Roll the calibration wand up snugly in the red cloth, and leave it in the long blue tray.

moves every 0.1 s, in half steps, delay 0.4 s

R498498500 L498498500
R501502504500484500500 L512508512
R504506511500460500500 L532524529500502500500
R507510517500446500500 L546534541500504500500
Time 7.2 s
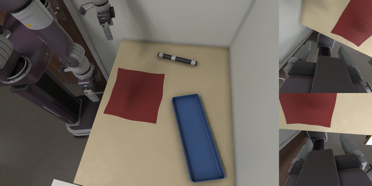C562 R441657337500600500505500400094e418533339 L452648415500600500505500400094e412533426

R509510517500442500500 L551536546500504498500
R509510517500440500500 L551536546500504498500
R505510515500440500500 L549534544500504498500
R507510515500442500500 L548534542500504498500
R507510515500442500500 L549534544502504498500
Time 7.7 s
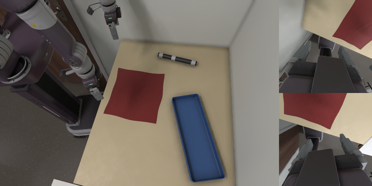C562 R442659339500600500535500406094e420535340 L459653422499600500503500400094e418538428

R507510515502442500500 L551536544502506498500
R509510515502442498500 L551536544
R507510515500442498500 L549534544500504498500
R507510515500440500500 L549534544500504498500
R507508515500442500500 L550536542502504498500
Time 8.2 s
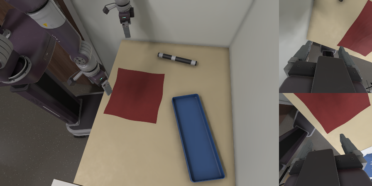C562 R444662343500600500580500440094e423538343 L473663434500600500499500400094e428550435

R507510515500442500500 L550534542502504498500
R504508511500456500500 L539526536
L532518533
R506498511498510500500 L501502508498500500500 B500500500
L510508512
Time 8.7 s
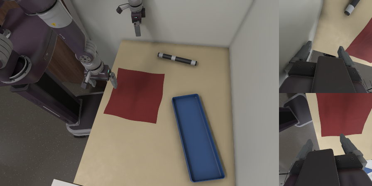C562 R447665347500600500600500491094e426541346 L486673444499600501496501400091e437564441

L509508515498500502497
R498498500500500500500
R498498502
hold
L504502509
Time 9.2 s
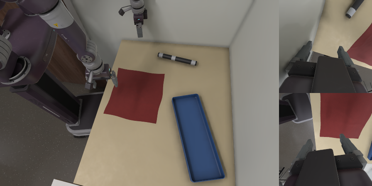C562 R447666348500600500600500500094e426542347 L487675444499600503498503400090e438568441

hold
L503500508
L501500506
L501500504
hold
L498498502
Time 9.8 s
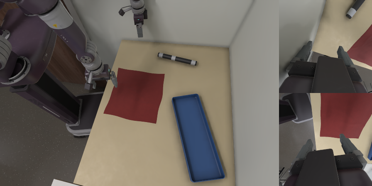C562 R447666347500600500600500500094e426542347 L487675444499600503498503400088e438569441

L498498500
L498498498498502500500
R498498502500498500500 L497498482498504498500
R500498502500494500500 L494498458496504499500
R500500502500492500500 L494496442496504499500
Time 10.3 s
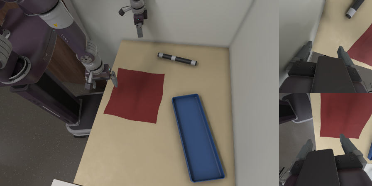C562 R447666347500600500600500500094e426542347 L487675444499600503498503400089e438568441

R500500502502494500500 L493496438496504499500
R498500502502496500500 L494498458
L497498482498502500500
hold
hold
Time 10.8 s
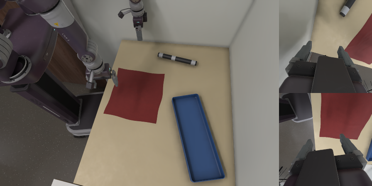C562 R448666348500600500600500503094e426542347 L487675436500600500495500400090e438567437

R498498500
hold
R498498498
R496496499 L496498501
hold
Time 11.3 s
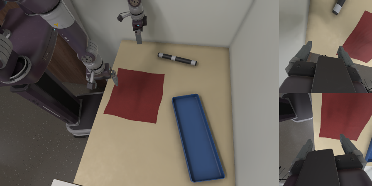C562 R448666348500600500600500505094e426542347 L487674430500600499493499400090e438567434

L496496501
hold
hold
B501500498
B508499487
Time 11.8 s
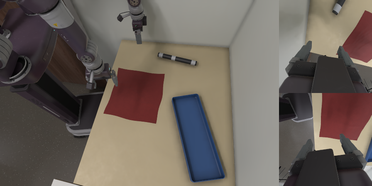C562 R447666348500600500600500505094e426542347 L487674431500600499493499400090e438567434

B520498470
L504502497 B531498454
B539497443
B542496438
B540496439
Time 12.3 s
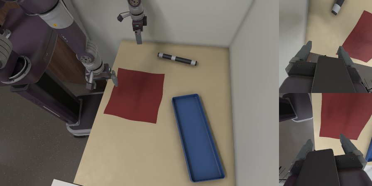C562 R447665347500600500600500504094e427542346 L488674429500600499492499400090e439567432

B534497448
B524498463
B512499481
hold
hold
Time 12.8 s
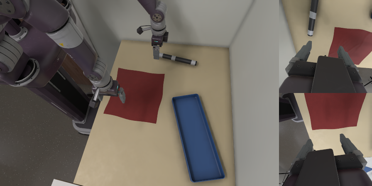C562 R458666326499600500599501483094e436542329 L514675398499600499472499404090e466567412

hold
hold
hold
hold
hold
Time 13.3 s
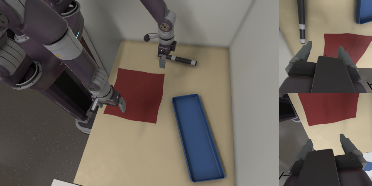C562 R458665319500600500597500476094e438541324 L519674386500600499465499406090e473566404

hold
hold
L517522525
L535544552500502500500
L543554563
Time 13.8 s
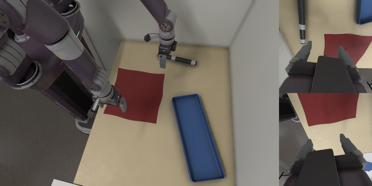C562 R459666319500600500597500476094e438542324 L520674386500600499465499406090e474567404

L543554563501502497500
L541554562
L540550561501502497500
L536544553
L532538545501502497500
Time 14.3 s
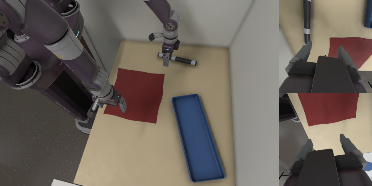C562 R459666319500600500597500476094e438542324 L526682395499600499464499407090e478575409

L521528532
L511516521
L506506512
L503502505
hold
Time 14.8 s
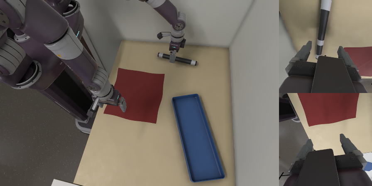C562 R459666319500600500597500476094e438542324 L536695410499600499462499407090e483594418

hold
L498498501
hold
L496500502500500500466
L494514501
